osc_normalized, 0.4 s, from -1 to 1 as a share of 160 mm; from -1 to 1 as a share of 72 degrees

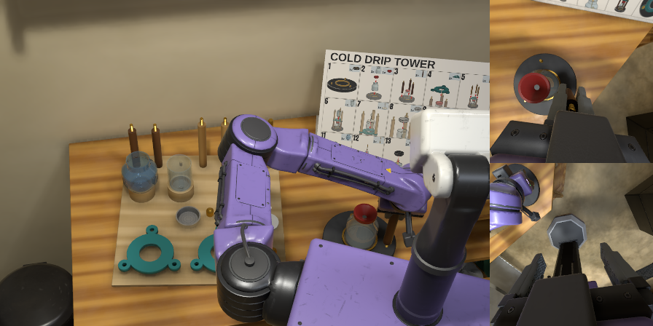R 339 -109 409, 0 0 -100, 0 -100 0, 94. L 520 35 134, 42 6 -90, 14 -99 0, 19. Base. Camera -529 100 1377, 65 17 -74, 28 -96 2

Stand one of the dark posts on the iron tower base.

[0.000, 0.000, 0.000, 0.000, 0.000, 0.000, -1.00, -0.003, 0.002, 0.157, 0.000, 0.000, 0.000, 0.81, 0.000, 0.000, 0.000]
